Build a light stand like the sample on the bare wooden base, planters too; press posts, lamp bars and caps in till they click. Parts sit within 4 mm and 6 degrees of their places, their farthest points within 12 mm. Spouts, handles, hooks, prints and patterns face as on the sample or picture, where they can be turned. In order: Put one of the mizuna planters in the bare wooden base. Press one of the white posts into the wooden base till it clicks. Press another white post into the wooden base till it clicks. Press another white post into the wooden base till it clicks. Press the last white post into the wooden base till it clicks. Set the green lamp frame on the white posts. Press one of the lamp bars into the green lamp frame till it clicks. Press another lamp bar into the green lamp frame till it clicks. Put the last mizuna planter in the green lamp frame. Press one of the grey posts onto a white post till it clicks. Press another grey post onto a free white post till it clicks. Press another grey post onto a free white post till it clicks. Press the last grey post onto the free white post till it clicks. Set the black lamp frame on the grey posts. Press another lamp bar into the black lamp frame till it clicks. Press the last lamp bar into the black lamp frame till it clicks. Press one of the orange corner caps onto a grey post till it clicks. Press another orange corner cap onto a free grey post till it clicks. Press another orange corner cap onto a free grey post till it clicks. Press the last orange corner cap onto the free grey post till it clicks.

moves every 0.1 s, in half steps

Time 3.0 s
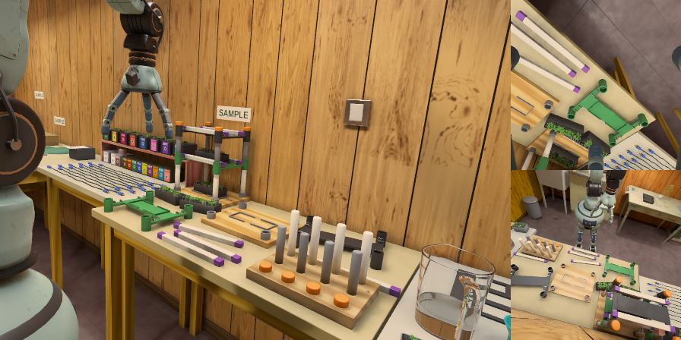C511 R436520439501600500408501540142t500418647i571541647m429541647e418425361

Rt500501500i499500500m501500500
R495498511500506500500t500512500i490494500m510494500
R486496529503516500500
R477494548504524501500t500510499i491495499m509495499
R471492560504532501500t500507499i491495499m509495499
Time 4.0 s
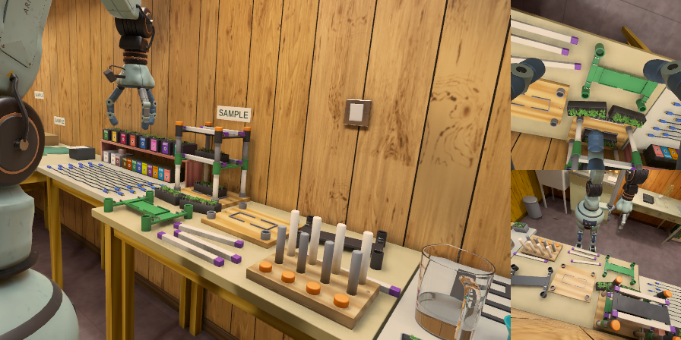C511 R423516466501600506439496579097t500442646i548528647m452528647e419428378

R466490570508536503500t500501501i492496500m508496500
R466490570508538503500t500511500i479488497m521488497
R468492568508538503500t500500499i499500500m501500500
R465492568508536503500t500501499i507504500m493504500
R466490570506536505500i511506501m489506501
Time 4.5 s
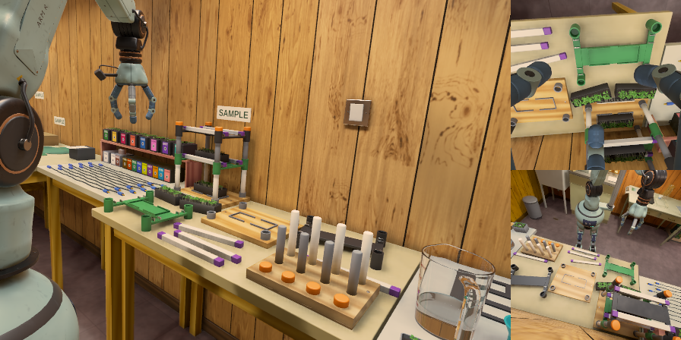C511 R414514485502599511470490595086t500446646i543525646m457525646e417434392

R466490570506538505500
R468492568506536505500
R465492568506536505500
R466492567506536505500
R472494559506532505500
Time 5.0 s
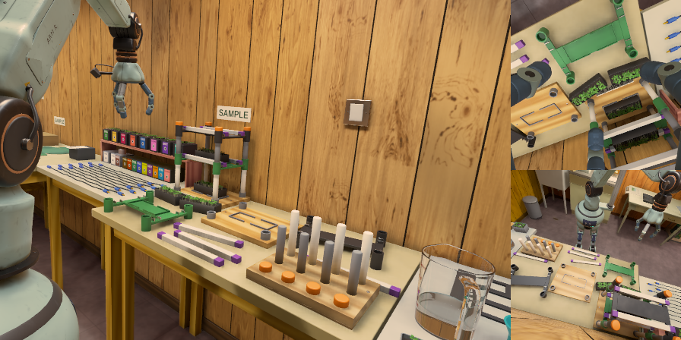C511 R405511504502599515504485599091t500446646i546527647m454527647e412443407

R480496545506524505500
R488496526503514502500
hold
R499500502
hold
hold
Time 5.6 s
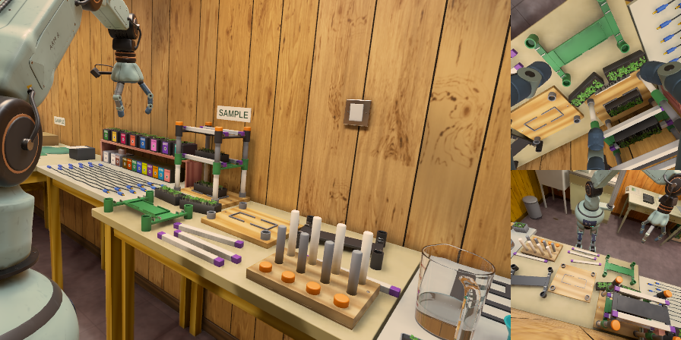C511 R403511509502599517514483598091t500446646i546527647m454527647e410447412

B505500495
B517498481
B533496464
B545494450
B552493443
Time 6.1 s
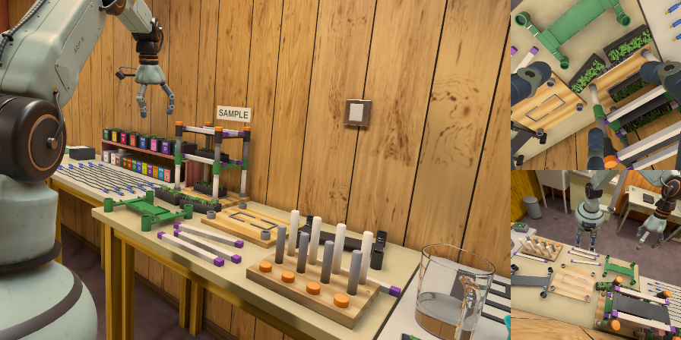C511 R423510520504598517523483596091t500446646i546527647m454527647e422447423

B552493443
B545494450
B533495463
B517498481
hold
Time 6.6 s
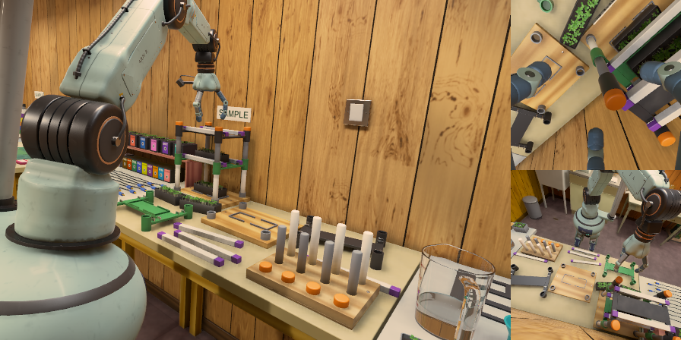C511 R463511535506599515538483591091t500446646i546527647m454527647e445447439

hold
hold
hold
hold
hold
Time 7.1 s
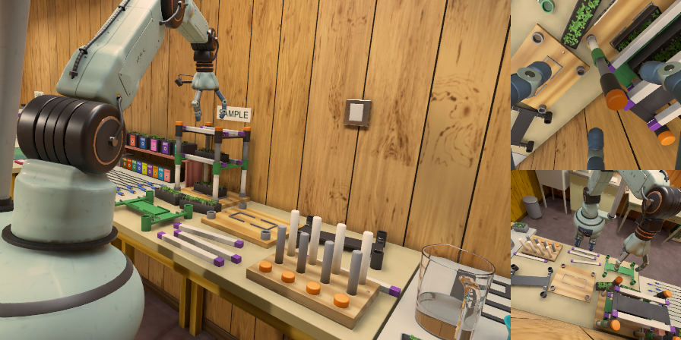C511 R461511534507599516538483591091t500446646i546527647m454527647e444447438

hold
R498520499502508501500
R500544500500518503500
R498564499502526504500
R496576499502532504500
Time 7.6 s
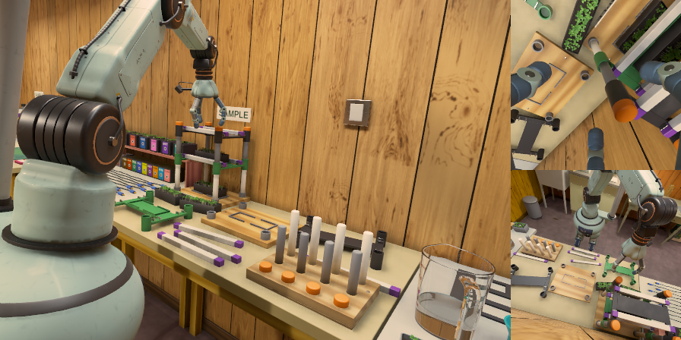C511 R461519534507599516548483586091t500446646i546527647m454527647e444448439

R497582498502534507500
R497584498502534507500
R497584498502534507500
R496582499504534505500
R496582499502534504500
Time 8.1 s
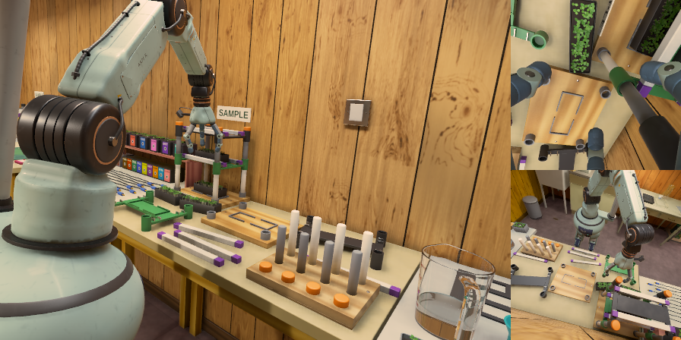C511 R460542534507598516574484565091t500446646i546527647m454527647e445451442

R497584498501534506500
R498584499502534507500
R498584499504534505500
R497584498504534505500
R497582498504534505500
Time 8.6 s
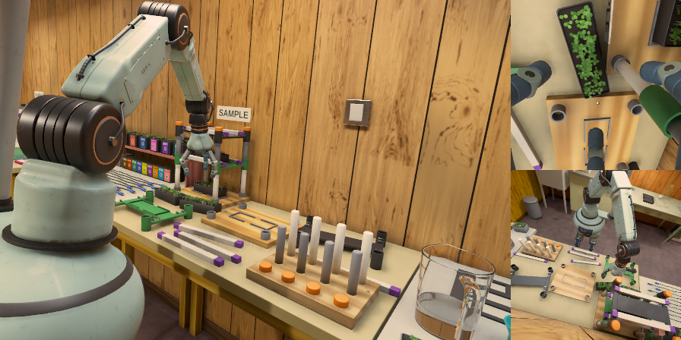C511 R459565533507599516592488538091t500446646i546527647m454527647e446459449

R497582498504534505500
R497578498502532504500
R497564498502524504500
R497544500502516504500
R500522500
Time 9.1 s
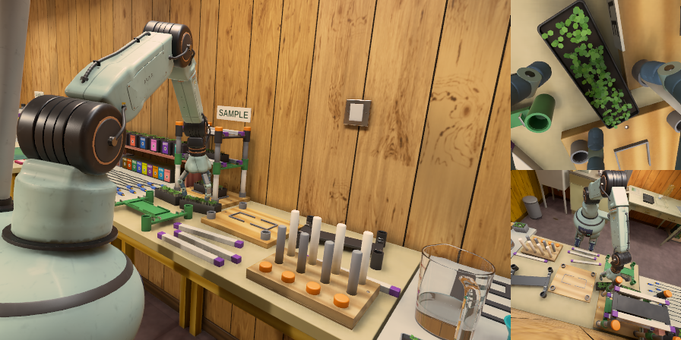C511 R458583533507598516599491513091t500446646i546527647m454527647e446467455

R501508498500502500500
R500500500
hold
hold
hold
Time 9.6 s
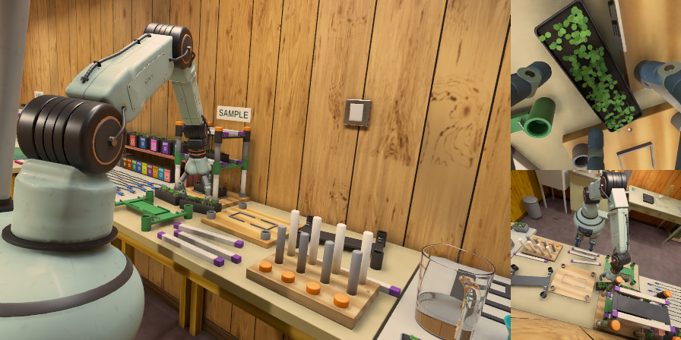C511 R458584533507598516599491512091t500446646i546527647m454527647e446468456

R501518498
R501538498
R500546500
R498540499
R500522497
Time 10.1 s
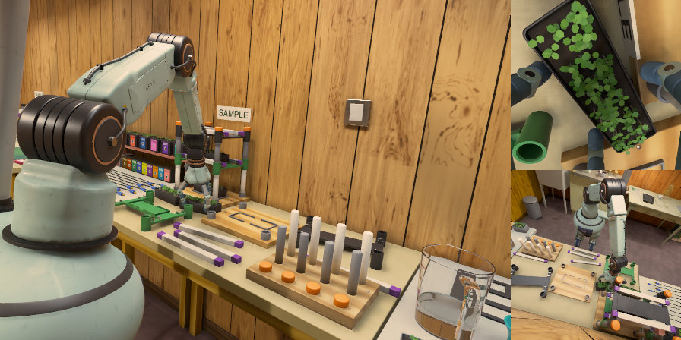C511 R458593532507599516599491512091t500446646i546527647m454527647e447473458

hold
hold
hold
Rt500510500i491495500m509495500
Rt500512500i485492500m510494500
Ri487492500
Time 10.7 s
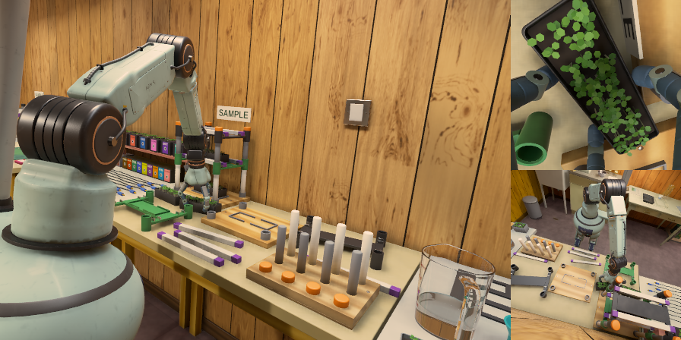C511 R458593532507598516599491512074t500455646i538522647m460522647e447473459

Ri490494500m505497500
Rt500507500i486491498m508497499
Rt500510500i486491498m511496499
R500502500t500513500m515495498
Rt500515499m517495497
Rt500515497m519495496
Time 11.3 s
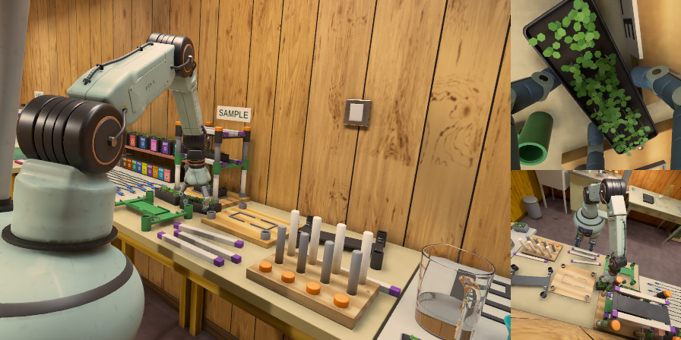C511 R458593532507598516599491512070t500458648i537522648m463522647e447473459

Rt500515496m519494496
hold
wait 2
R502496501
R502474501
R500446503
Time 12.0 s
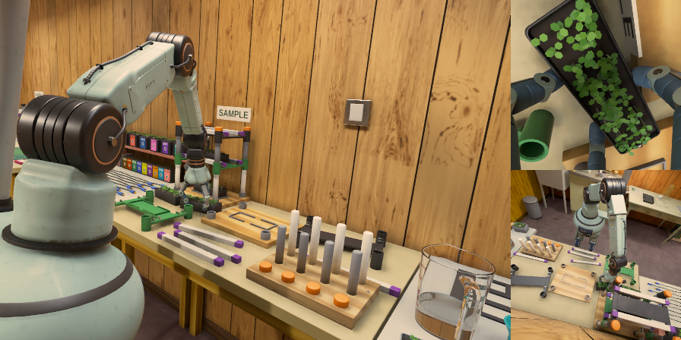C511 R458591532507599516599491512069t500460647i538523648m464523647e447471458

R500416503
R500396503
R500390500
R500392500
R500392500
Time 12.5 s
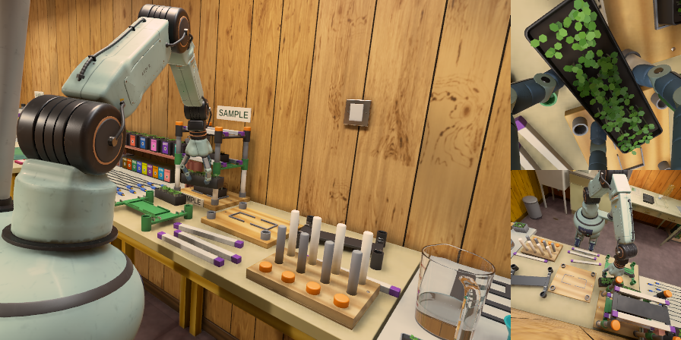C511 R458565532507598516599491512069t500461647i540523649m465523647e445458449

R500394500
R500392500
R500392500
R501398498
R502408494
